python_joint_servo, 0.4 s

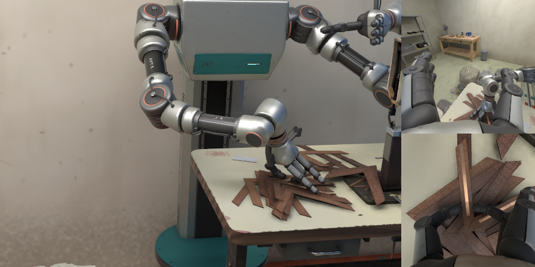R joints 59 7 -61 62 -104 86 -172, 560 68 11, -19 39 -90, 80 59 9, 16, tips 0 -19 129, 23 98 133, 0 15 131, -23 102 130. L joints 53 38 -15 100 -86 59 -120, 619 170 452, 53 -84 -7, -84 -52 -12, 126, tips 0 76 145, 23 -74 147, 0 -74 147, -23 -74 147. Torso joints 607. Camera 2204 -585 772, -92 22 -34, 21 98 5
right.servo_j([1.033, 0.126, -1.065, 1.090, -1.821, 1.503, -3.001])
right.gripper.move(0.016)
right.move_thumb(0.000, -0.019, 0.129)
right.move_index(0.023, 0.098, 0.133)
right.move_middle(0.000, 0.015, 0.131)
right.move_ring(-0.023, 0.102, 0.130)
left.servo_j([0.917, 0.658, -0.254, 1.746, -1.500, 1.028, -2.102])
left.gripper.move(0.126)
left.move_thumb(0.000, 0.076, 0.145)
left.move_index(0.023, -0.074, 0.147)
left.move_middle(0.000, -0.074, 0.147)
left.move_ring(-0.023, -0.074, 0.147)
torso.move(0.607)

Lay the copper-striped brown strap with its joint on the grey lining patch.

right.servo_j([1.044, 0.126, -1.062, 1.096, -1.814, 1.516, -2.991])
right.gripper.move(0.001)
right.move_thumb(0.000, -0.016, 0.127)
right.move_index(0.023, 0.089, 0.139)
right.move_middle(0.000, 0.008, 0.127)
right.move_ring(-0.023, 0.094, 0.137)
